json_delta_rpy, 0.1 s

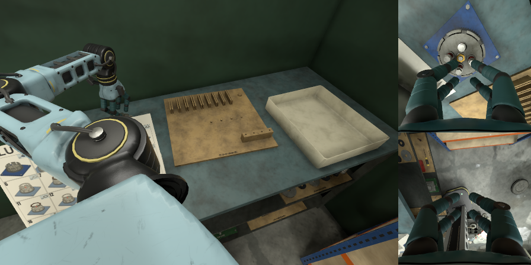R 434 -259 274, 0 0 -100, -30 -95 0, 15, tips 19 -16 131, 19 15 131, -19 16 131, -19 -16 131. L 110 699 146, -5 3 -100, 78 63 -3, 21, tips 19 18 131, 19 -19 131, -19 -18 131, -19 18 131. Base. Head 58 49. Camera 92 68 640, 34 56 -75, 85 -52 0

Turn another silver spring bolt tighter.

{"left": {"position": {"x": 1.0, "y": 2.0, "z": -0.3}, "rotation": {"roll": 0.9, "pitch": -1.5, "yaw": 6.3}}}
